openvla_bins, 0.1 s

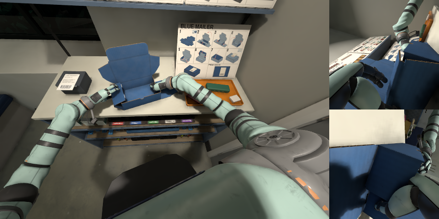R -62 -152 666, -43 -39 81, -86 45 -24, 0, tips 13 34 104, 18 44 106, 5 42 105. L -260 -88 573, 29 -31 90, -70 57 43, 49, tips 13 -9 104, 18 -70 105, 3 -70 105. Base. Camera 530, 6 -51 -86

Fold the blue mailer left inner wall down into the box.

128 128 128 128 128 128 0 128 128 128 128 128 128 128 128 128 133 126 129 124 121 132 145 128 128 128 128 128 128 128 128 128 128 128 128
